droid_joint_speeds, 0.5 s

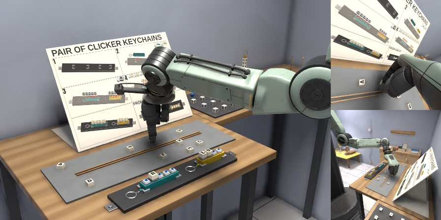R joints -28 21 74 -31 -74 59, 661 208 39, 0 0 -100, 89 -46 0, 1, tips 20 41 148, 21 70 150, 8 52 82, -14 49 73. Torso joints 727. Base. Camera -148 647 486, 80 -47 -38, -51 -86 0

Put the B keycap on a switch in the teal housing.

[-0.34, -0.35, 0.75, 0.16, -0.27, -0.42, 1.00, 0.000, 0.000, 0.000, 0.000, 0.000, 0.000, 0.000, 0.002, -0.003, 0.000, 0.000, 0.000, 0.000, 0.000, 0.000, 0.000]
